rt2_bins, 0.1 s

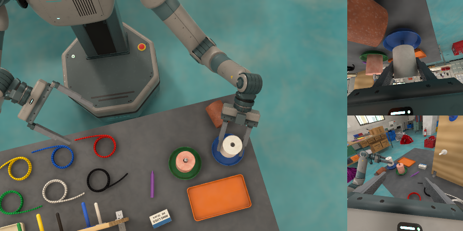R 541 -16 275, 50 75 -43, 69 -64 -32, 128. L 675 479 83, 75 -31 -59, 38 92 0, 69. Camera 838 237 1356, -25 4 -97, 15 99 1

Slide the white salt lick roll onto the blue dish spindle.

0 128 128 128 128 128 128 0 128 128 123 128 128 128 137
